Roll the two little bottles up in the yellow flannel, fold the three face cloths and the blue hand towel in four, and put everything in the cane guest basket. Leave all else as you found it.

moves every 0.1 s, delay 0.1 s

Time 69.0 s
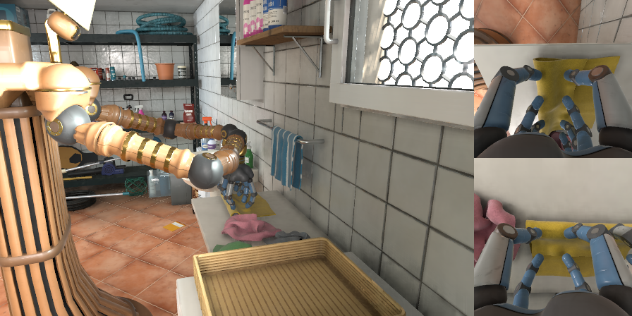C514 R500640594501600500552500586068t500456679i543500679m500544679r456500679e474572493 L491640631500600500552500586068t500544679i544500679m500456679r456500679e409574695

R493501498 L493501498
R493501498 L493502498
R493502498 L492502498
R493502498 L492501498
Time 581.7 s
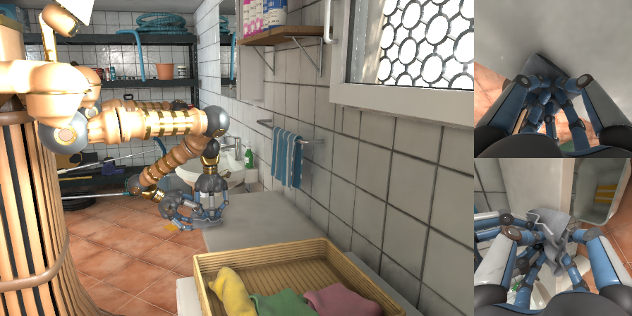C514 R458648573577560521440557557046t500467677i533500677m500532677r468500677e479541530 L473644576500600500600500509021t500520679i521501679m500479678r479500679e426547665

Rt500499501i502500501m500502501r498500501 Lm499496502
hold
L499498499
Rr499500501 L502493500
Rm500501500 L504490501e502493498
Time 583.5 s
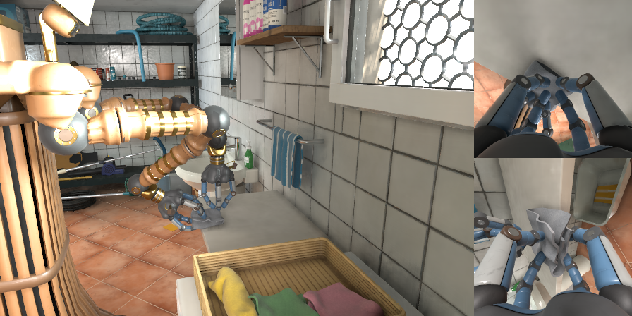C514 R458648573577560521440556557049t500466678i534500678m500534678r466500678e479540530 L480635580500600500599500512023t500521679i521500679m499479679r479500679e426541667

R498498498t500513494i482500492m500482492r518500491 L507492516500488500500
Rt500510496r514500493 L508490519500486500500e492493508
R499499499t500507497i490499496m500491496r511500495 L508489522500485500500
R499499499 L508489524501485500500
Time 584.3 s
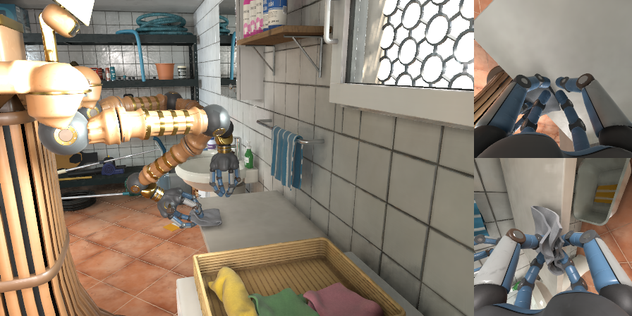C514 R458647573577560521440557557023t500477675i523502674m501519673r478498674e479540530 L486628598500600500587500550023t500521679i521500679m499479679r479500679e417537674

Rt500507497i489498495 L504491527500484500500e489494508
R499499498i488498494m499492496r511502495 L503491528501484500500
R499499498m499492496r511503495 L502491529501485500500
Rr512503495 L503490530500485500500
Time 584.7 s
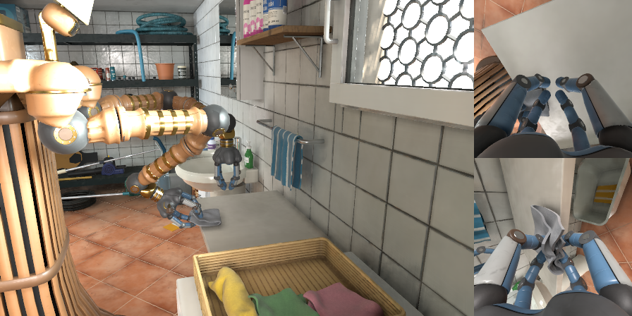C514 R457646573577560521440557557022t500478675i523502675m501519673r478497674e479540530 L489623613500600500569500572023t500521679i521500679m499479679r479500679e410534680

Rt500507497m499491496 L501492530500484500500e486496509
Re499496501 L500493527501486500500e487495508
L500493523501489500500e490497506
Rt500507497i487498494r512503494 L499495516500492500500e493498504
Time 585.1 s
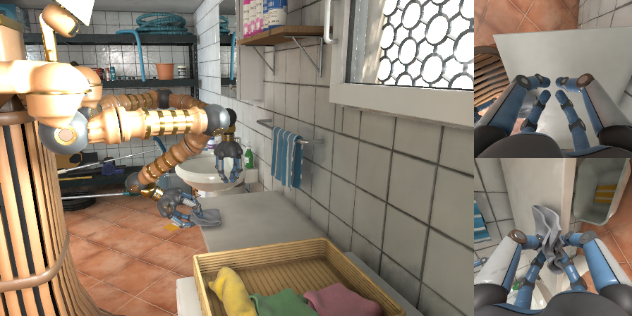C514 R457646573577560521440556557021t500479675i523502675m501518674r479497675e479539531 L489621624500600500554500584023t500521679i521500679m499479679r479500679e405532683

Rm499490495 L499497510500494500500e495500503
Rr513503494 L500498504
Rt500507496
Ri486498494
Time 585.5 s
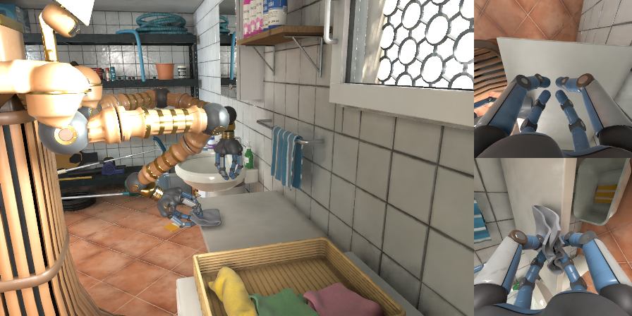C514 R457646573577560521440557557020t500479676i522502675m502518674r479497675e479539531 L490619630500600499545500589023t500521679i521500679m499479679r479500679e402532685

hold
R499499499
R499497499t500508497
R500494499m498489495 L499499499
R501490499500500501500r513503494
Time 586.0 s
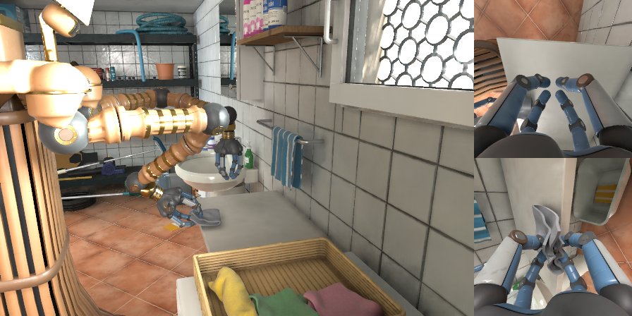C514 R457645573577560521440557557020t500479676i522503676m502518674r479497675e479538531 L490619630500600500546500589023t500521679i521500679m499479679r479500679e402532685

R502487499t500508495i485497492r514503493
R503484499t500508496m498488494
R504483499500500501500r514503493
R506482499t500508496
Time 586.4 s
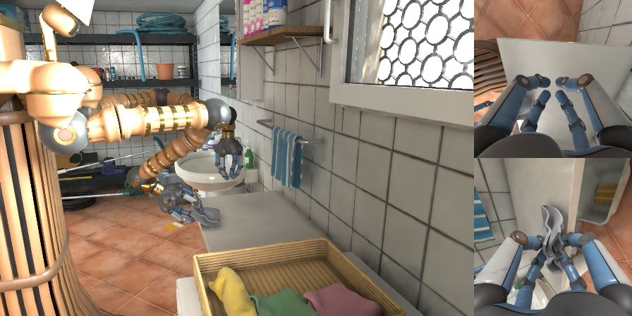C514 R458640573576561521439556557018t500480676i522503676m502518675r480497675e481532527 L489619630500600500546500589023t500521679i521500679m499479679r479500679e402532685

R509480499500500501500r514503493
R513479499499500502500e506472482
R518478499499500502500e507469477
R522477498500500502500r514503493e507469472
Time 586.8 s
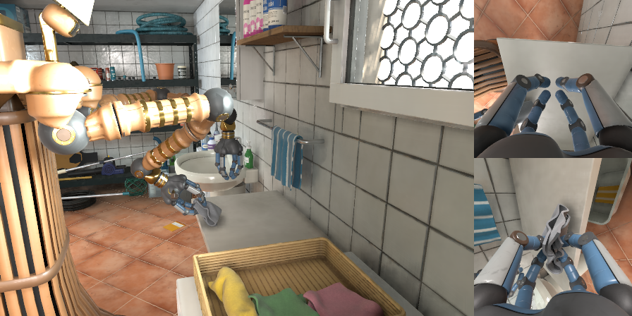C514 R463631573575564520438555556018t500480676i522503676m502518675r480497675e484521520 L489619630500600500546500589023t500521679i521500679m499479679r479500679e402532685

R525477497500500503500e507471467
R526479497499500503500t500509496e513484457
R526481495499500502500e513492456
R526484492500500502500i484497492m498488493e510493458
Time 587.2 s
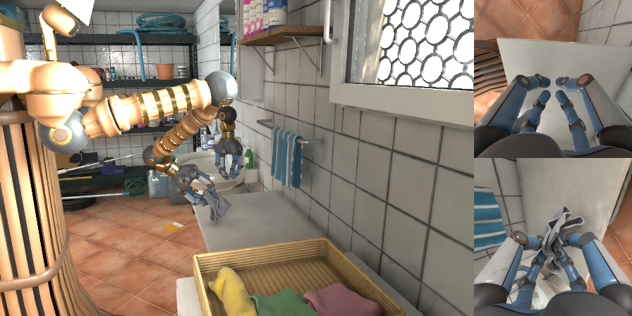C514 R474622572572567519436553556018t500481676i522504676m502518675r480497676e488512503 L489619630500600500546500589023t500521679i521500679m499479679r479500679e402532685

R527486490m498487493r515503492e510499456
R529488485500499501500t500509495r515503493e508498453
R531489481e505492453
R531489479e505501448
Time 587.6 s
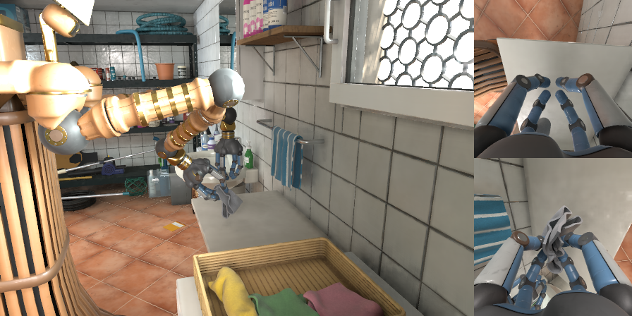C514 R485617568570568519435552555018t500481676i522504676m502518675r481497676e491511488 L489619630500600500546500589023t500521679i521500679m499479679r479500679e402532685

R532490476500500501500i483496491r515503492e503501445
R533491473e498491449
R532490471500500501500e495495449
R530491469e495504442
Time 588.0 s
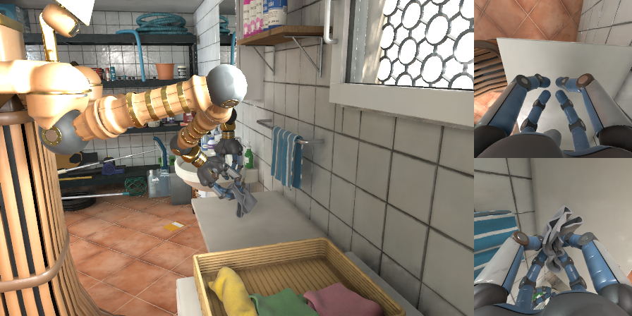C514 R502612557569570519434551554018t500481676i522504677m502518675r481497676e491508461 L490619630500600500546500589023t500521679i521500679m499479679r479500679e402532685

R528491467
R525490467500499501500e487494453
R522489467e486503449
R519488466e484502451
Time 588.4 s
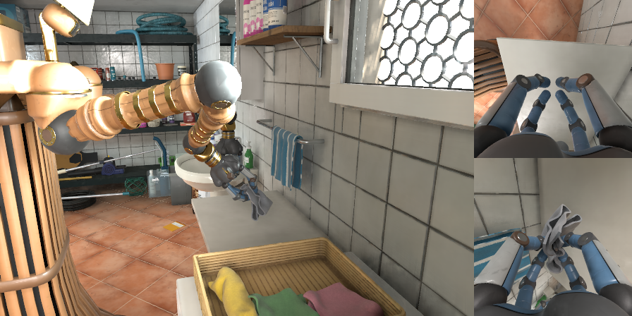C514 R513609545568571519433550554018t500481676i522504677m502518675r481497676e487507444 L490619630500600500546500589023t500521679i521500679m499479679r479500679e402532685

R517486465e481495456
R516485463500500500500e479502453
R517484462500500501500e475500451
R517484461e473495458
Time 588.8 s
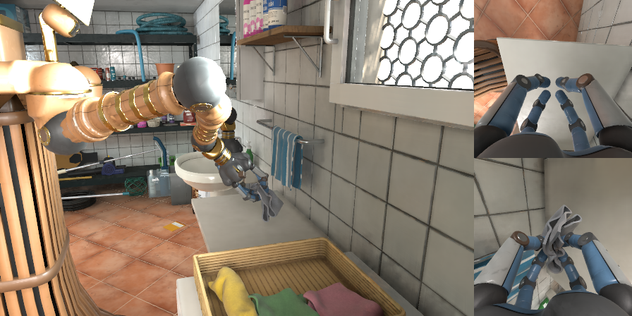C514 R522602527567571519432550554018t500481676i522504677m502518676r481497676e475506417 L490619630500600500546500589023t500521679i521500679m499479679r479500679e402532685

R517484460500499500500e471504456
R516485460e470504459
R515488459
R514490460500500500500e471495471
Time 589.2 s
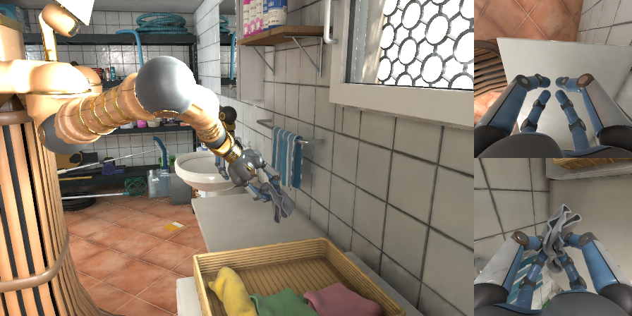C514 R530596509567572520431549553018t500481676i522504677m502518676r481497676e461505399 L490619630500600500546500589023t500521679i521500679m499479679r479500679e402532685

R513491461e472509469
R512494462e473510471
R511496461e474501478
R510496462
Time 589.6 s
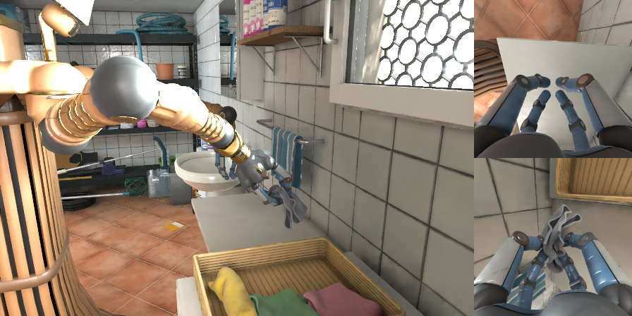C514 R536593492566572520431549553018t500481676i522504677m502518676r481497676e448506387 L490619630500600500546500589023t500521679i521500679m499479679r479500679e402532685

R509496462
R509496462
R508496463
R507497462e478499488
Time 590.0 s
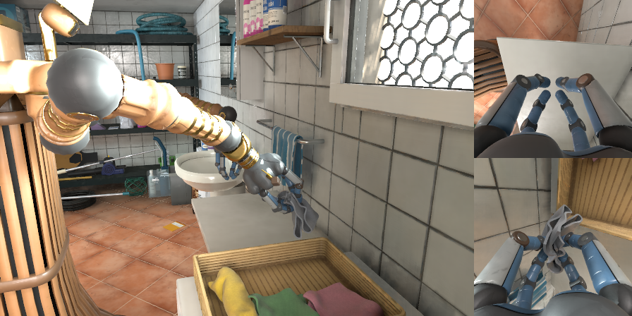C514 R541592475567572520431549553018t500481676i522504677m502518676r481497676e436503380 L490619630500600500546500589023t500521679i521500679m499479679r479500679e402532685

R506498462500500499500e477510484
R506498462e478509486
R506497463
R504498467
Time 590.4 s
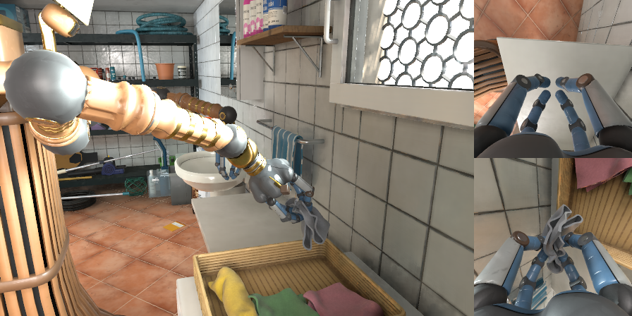C514 R543591460567571520431550553018t500481676i522504677m502518676r481497676e428505375 L490619630500600500546500589023t500521679i521500679m499479679r479500679e402532685

R502498473
R501498481
R501498488
R500499494
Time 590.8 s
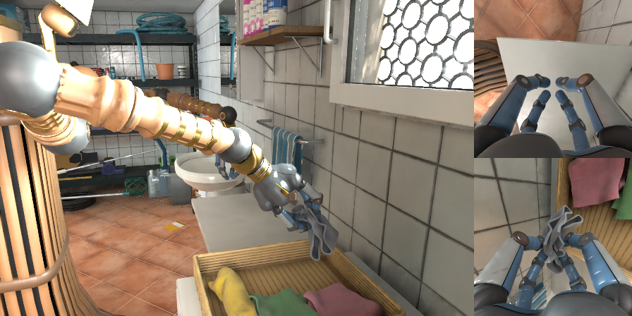C514 R545591448567571520431550553018t500481676i522504677m502518676r481497676e421502373 L490619630500600500546500589023t500521679i521500679m499479679r479500679e402532685

hold
hold
hold
hold
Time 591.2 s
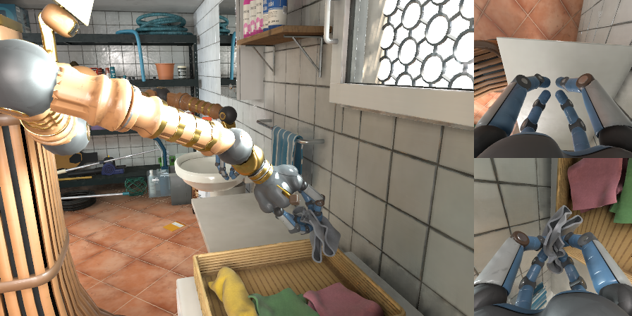C514 R546591446567571520431550553018t500481676i522504677m502518676r481497676e420502373 L490619630500600500546500589023t500521679i521500679m499479679r479500679e402532685

hold
R498498502
R498498503
hold
hold
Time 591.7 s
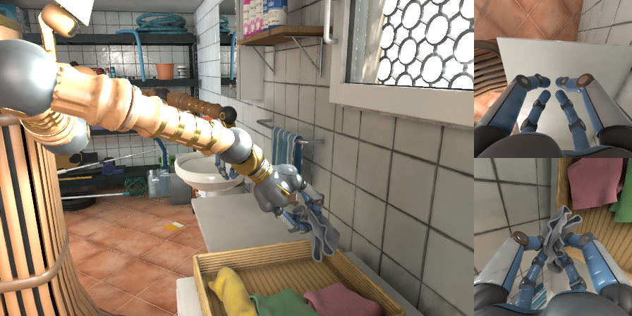C514 R545591447567571520431550553018t500481676i522504677m502518676r481497676e421502373 L490619629500600500546500589023t500521679i521500679m499479679r479500679e402532685

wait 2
R501499497501500499500
R504499492501500498500
R508500488501499497500
R510500485501499497500
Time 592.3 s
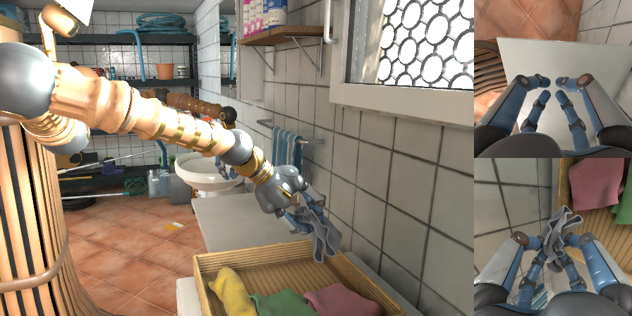C514 R547591445568570521432550553018t500481676i522504677m502518676r481497676e420503373 L490619630500600500546500589023t500521679i521500679m499479679r479500679e402532685

R512501482501500496500
R513502482501500496500
R513503482501499496500
R513503483501499495500
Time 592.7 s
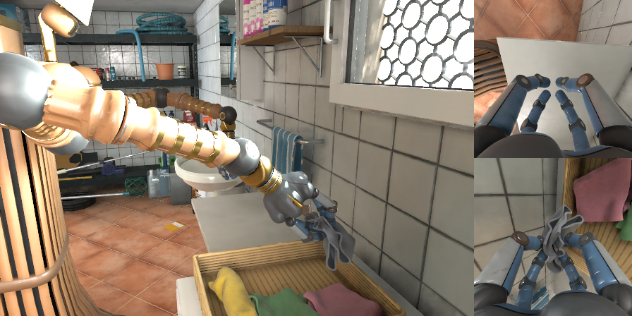C514 R554592436572566523434553554018t500481676i521504677m502518675r481497676e419507371 L490619629500600500546500589023t500521679i521500679m499479679r479500679e402532685

R512504484501500495500
R512505485502500495500
R511508486502500494500
R510512487502500494500
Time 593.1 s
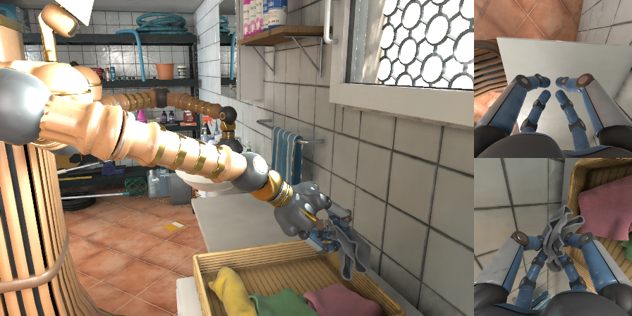C514 R559594430575561525437556554018t500481676i521504676m502518675r481497676e419512369 L490619630500600500546500589023t500521679i521500679m499479679r479500679e402532685

R509513489502500494500
R507512491501500495500
R504509495501501496500
R502506497501501497500
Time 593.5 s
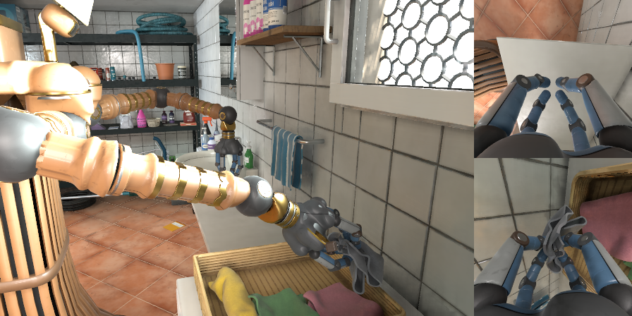C514 R564600425580554527441559555018t500481676i521503676m502518675r481497676e418525367 L490619629500600500546500589023t500521679i521500679m499479679r479500679e402532685

R501502499
hold
hold
R498499501500500499500
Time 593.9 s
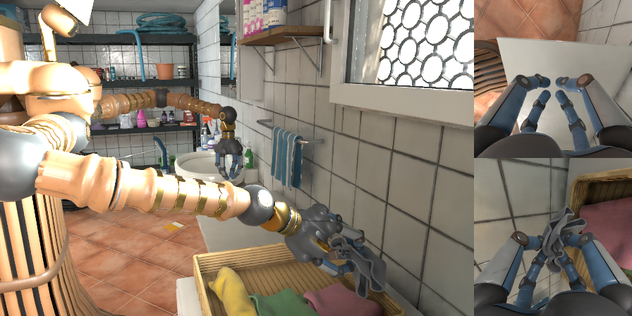C514 R565602424581552526443560556018t500481677i521503676m502518675r481497676e417531366 L490619630500600500546500589023t500521679i521500679m499479679r479500679e402532685

hold
hold
hold
R499498501
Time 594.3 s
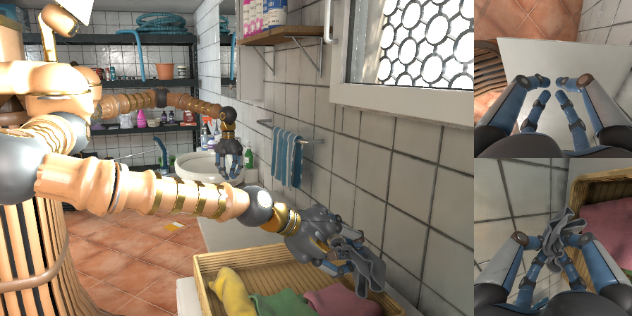C514 R565602424581552526443560556018t500481677i521503676m502518675r481497676e416532365 L490619629500600500546500589023t500521679i521500679m499479679r479500679e402532685

hold
R499497500
hold
R499498501
hold
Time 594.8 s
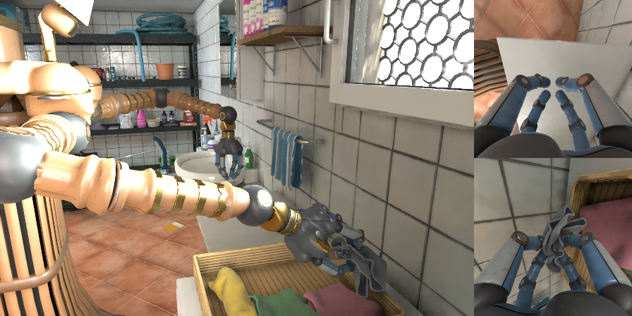C514 R565602424581552526443560556018t500481677i521503676m502518675r481497676e417531366 L490619630500600500546500589023t500521679i521500679m499479679r479500679e402532685

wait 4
R501501500
R504504500
R506506500
R506508499
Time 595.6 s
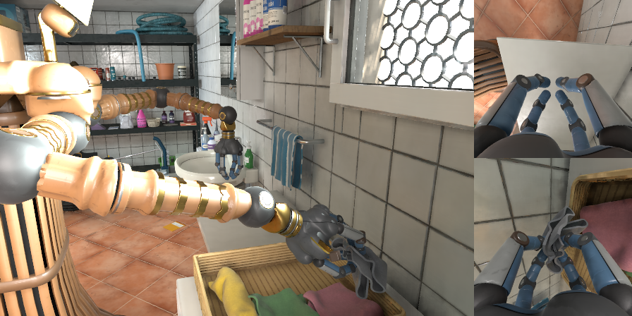C514 R566603424581552527443560556018t500481677i521503676m502517675r481497676e418532366 L490619630500600500546500589023t500521679i521500679m499479679r479500679e402532685

R504508499
R502508499
R498506498
R493505498
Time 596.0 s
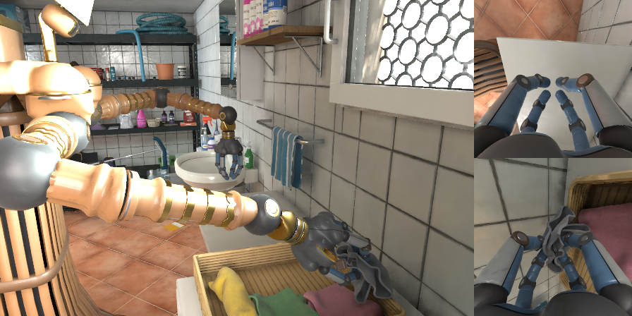C514 R569607423581552527443560556018t500481677i521503676m502517675r481497676e420535367 L490619629500600500546500589023t500521679i521500679m499479679r479500679e402532685

R488504497
R485503496
R485503496
R487504497
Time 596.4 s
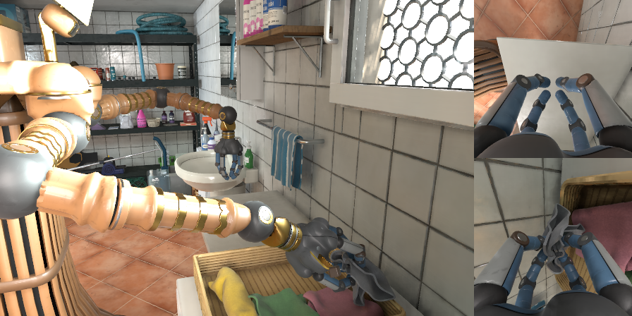C514 R564610421582552526444560556018t500481677i521503676m502517675r481497676e414538365 L490619629500600500546500589023t500521679i521500679m499479679r479500679e402532685

R488504497500500501500
R487504497
R487505497499500501500
R487505497
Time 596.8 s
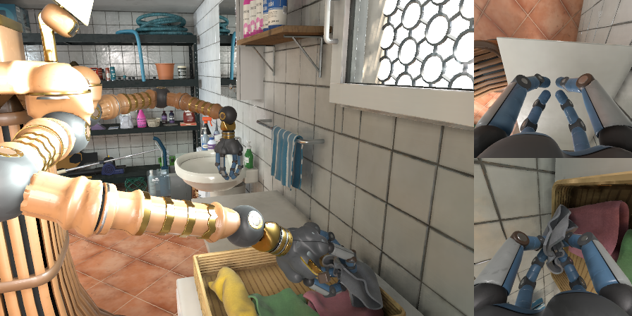C514 R559612420581553526443560556018t500481677i521503676m502518675r481497676e410538364 L490619630500600500546500589023t500521679i521500679m499479679r479500679e402532685

R488505497500500501500
R488506497500499502500
R488506497
R488505497499500502500
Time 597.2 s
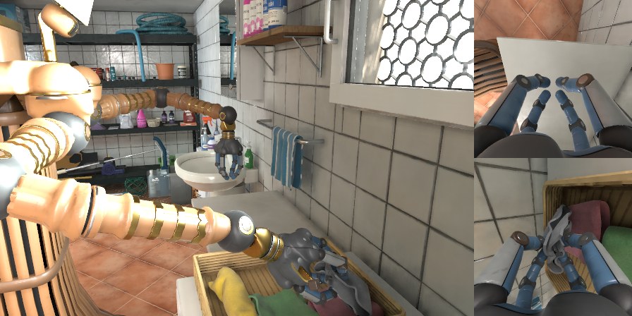C514 R554615418580555526441559555018t500481677i521503676m502518675r481497676e407537363 L490619629500600500546500589023t500521679i521500679m499479679r479500679e402532685

R489506497499500502500
R490506498499500503500
R490506498499500503500
R492505498499500503500
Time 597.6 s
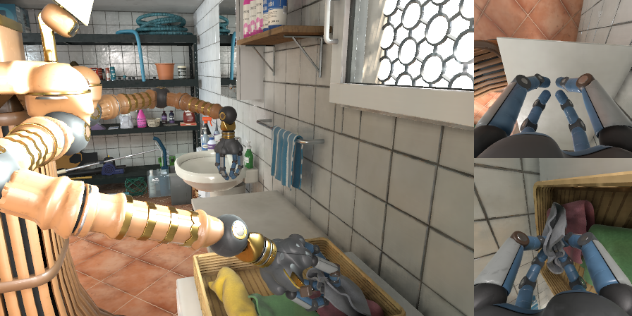C514 R549619417578558525439558555018t500481676i521503676m502518675r481497676e406534363 L490619629500600500546500589023t500521679i521500679m499479679r479500679e402532685

R494503499
R496501500499500502500m498487493
hold
hold
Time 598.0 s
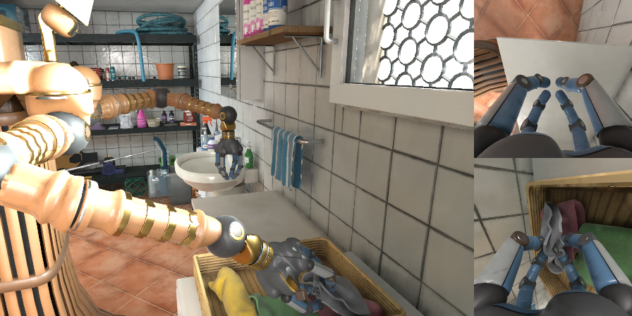C514 R547621416576560525438557554018t500481676i521504676m502518675r481497676e407532363 L490619629500600500546500589023t500521679i521500679m499479679r479500679e402532685

hold
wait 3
R498498501
R498497501t500503497i491496495m498494496r507503495e504499501
R498497501500500501500t500489501i507496500m498511501r491503500e504496501
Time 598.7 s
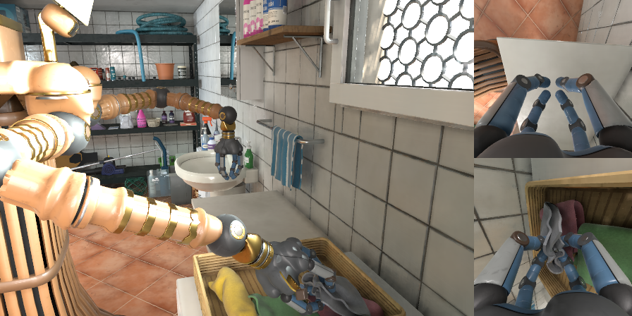C514 R547621416576561525437556554018t500481676i521504676m502518676r481497676e407531363 L490619630500600500546500589023t500521679i521500679m499479679r479500679e402532685

R498497500t500479502i519497502m498523503r479503502
Rt500479502i521497502m498524503r478503503
R499497501499500501500t500485502i518499502m499518503r482501503
R499497501t500495501i507499501m500507501r493501501
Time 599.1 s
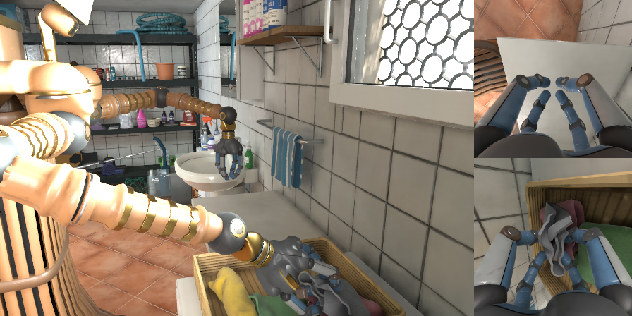C514 R547620416575562524437556554061t500459678i540500678m500539678r461500678e408529363 L490619630500600500546500589023t500521679i521500679m499479679r479500679e402532685

R499497501i501500500
R498497501500500501500t500501500r501500500
hold
hold
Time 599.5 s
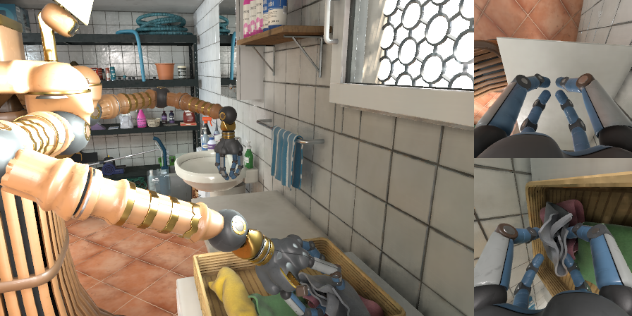C514 R547619416574563524436555554068t500456679i544500679m500543679r457500679e409526364 L490619629500600500546500589023t500521679i521500679m499479679r479500679e402532685

hold
hold
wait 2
R497498500
R496498499499500501500
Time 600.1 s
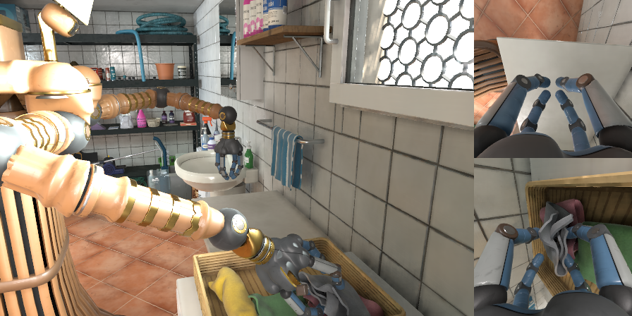C514 R547619416574563524436555554067t500457679i543500679m500543679r457500679e408526364 L490619630500600500546500589023t500521679i521500679m499479679r479500679e402532685

R494498499499500502500
R492497499
R490497498499500502500
R489497497499500503500
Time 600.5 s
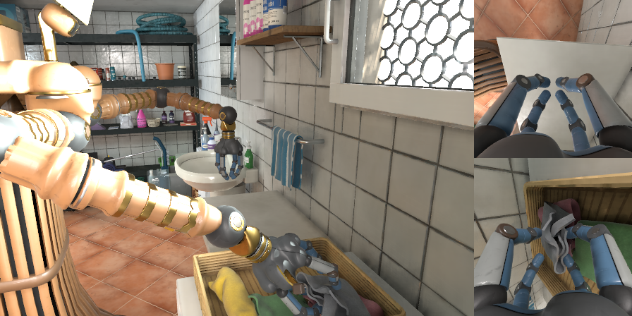C514 R544619415572565523434554553067t500457679i543500679m500543679r457500679e408521364 L490619630500600500546500589023t500521679i521500679m499479679r479500679e402532685

R489497497499500503500
R488497497499500503500
R488497497499500504500
R488497497499500505500
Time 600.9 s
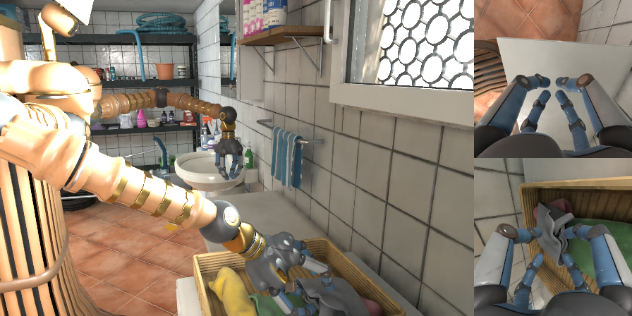C514 R539618414569569522432551553067t500457679i543500679m500543679r457500679e408515365 L490619630500600500546500589023t500521679i521500679m499479679r479500679e402532685

R488496498498499505500
R487495498498499505500
R488492499498500506500e517461520
R489491500498500507500e526451530
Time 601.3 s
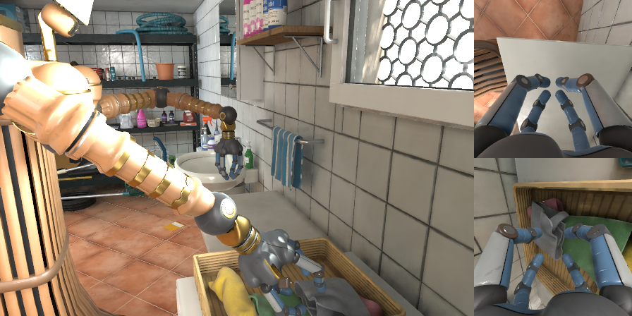C514 R534616412563575521428547551067t500457679i543500679m500543679r457500679e412497372 L490619630500600500546500589023t500521679i521500679m499479679r479500679e402532685

R491489499498500507500e531446538
R496488498497501505500
R497489500497500505500e509483514
R495491503499499505500e497499500
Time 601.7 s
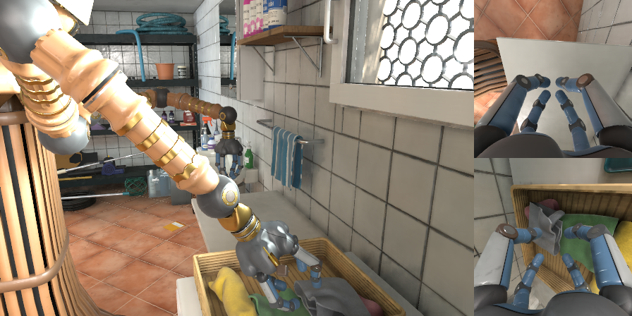C514 R532612411557580517424543550067t500457679i543500679m500543679r457500679e419481383 L490619630500600500546500589023t500521679i521500679m499479679r479500679e402532685

R495490503499500505500e491508492
R497484504498500506500e491509491
R500478507498500508500e495507493
R502475509498500509500e499507495
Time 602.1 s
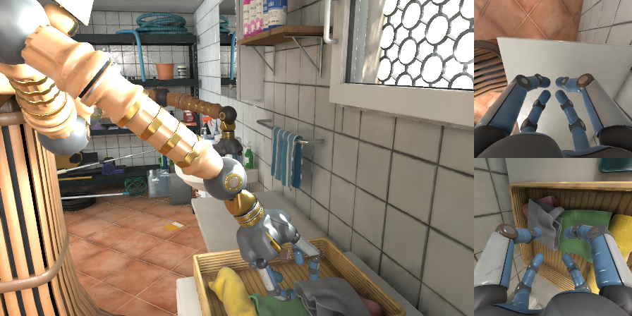C514 R530606412549586516421536549067t500457679i543500679m500543679r457500679e415483380 L489619629500600500546500589023t500521679i521500679m499479679r479500679e402532685

R503476510498500508500e503508497
R504480508498500506500e504507498
R503485506498500504500e505506498
R501491503e505505499
